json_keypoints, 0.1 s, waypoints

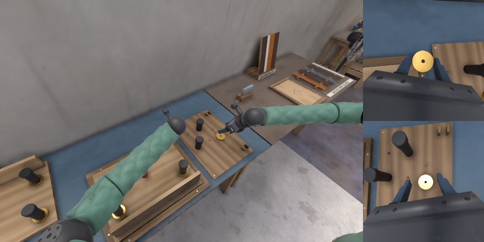R 709 -252 85, 54 13 -83, 23 -97 0, 65. L 866 6 76, 58 -16 -80, -26 -96 0, 52. Base. Camera 344 298 795, 55 -39 -74, -55 -84 3
{"right": {"points": [643.5, -267.4, 184.7, 698.9, -210.2, 85.3, 718.8, -293.3, 85.3]}, "left": {"points": [796.9, 24.9, 172.5, 856.5, -28.6, 76.1, 875.5, 41.1, 76.2]}, "base": [0.0, 0.0, 0.000]}

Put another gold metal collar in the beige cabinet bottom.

{"right": {"points": [645.0, -267.2, 163.8, 699.9, -208.6, 64.9, 721.1, -291.4, 64.6]}, "left": {"points": [775.4, 100.0, 179.5, 838.1, 53.8, 83.0, 852.0, 114.7, 83.1]}, "base": [0.0, 0.1, 0.001]}
